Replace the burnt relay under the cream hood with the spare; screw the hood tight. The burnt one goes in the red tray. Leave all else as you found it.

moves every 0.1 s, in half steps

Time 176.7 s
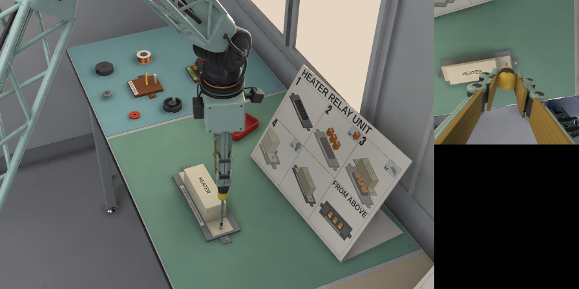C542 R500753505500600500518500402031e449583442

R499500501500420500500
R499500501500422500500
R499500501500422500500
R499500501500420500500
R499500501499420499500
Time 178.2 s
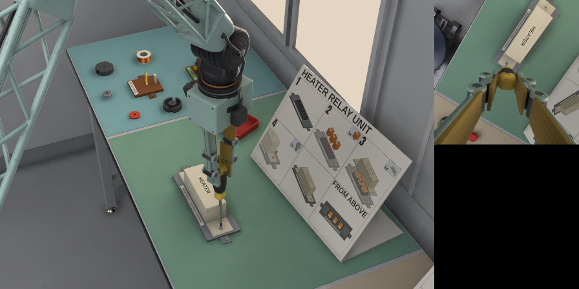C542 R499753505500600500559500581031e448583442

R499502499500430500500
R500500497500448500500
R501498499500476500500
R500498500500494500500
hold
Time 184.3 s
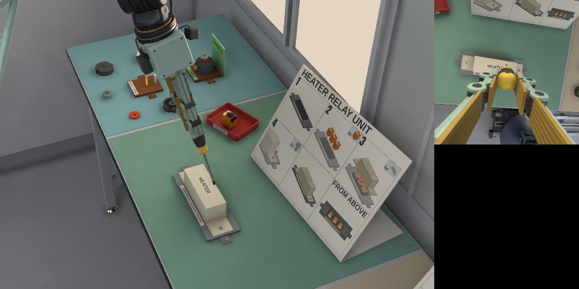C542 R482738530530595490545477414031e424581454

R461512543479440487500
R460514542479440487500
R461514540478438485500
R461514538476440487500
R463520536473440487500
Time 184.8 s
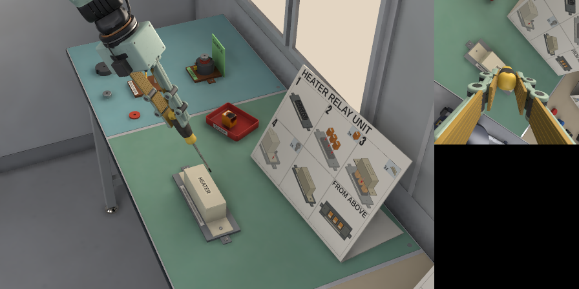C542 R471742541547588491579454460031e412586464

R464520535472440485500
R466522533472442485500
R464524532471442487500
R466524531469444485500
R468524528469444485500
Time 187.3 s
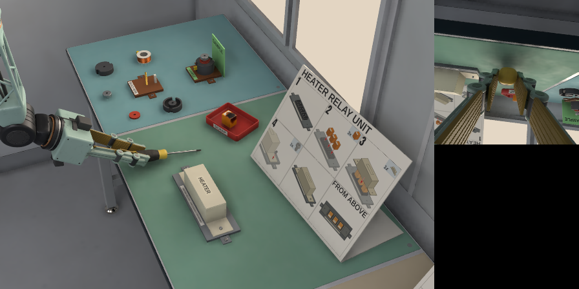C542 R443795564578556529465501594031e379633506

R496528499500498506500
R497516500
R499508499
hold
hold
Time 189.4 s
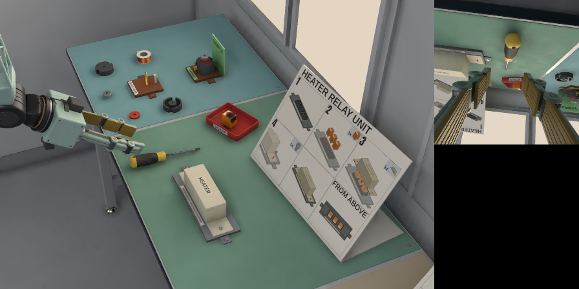C542 R439776562576558530464500593067e377616496

R475414491499502499503
R482436495
R490462496
R496484499
hold
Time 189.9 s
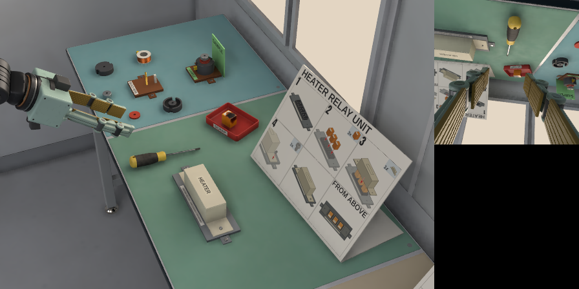C542 R435761560576558529464500593070e375605486

hold
hold
hold
hold
hold
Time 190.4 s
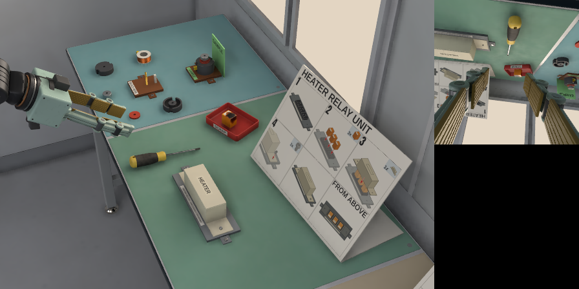C542 R435761561577557529464500593070e374605487

hold
hold
hold
hold
hold
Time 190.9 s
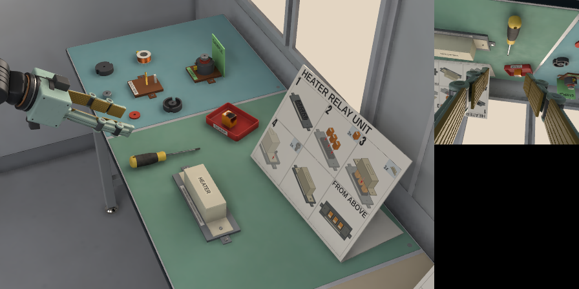C542 R435761561577557529464500593070e374605487

done
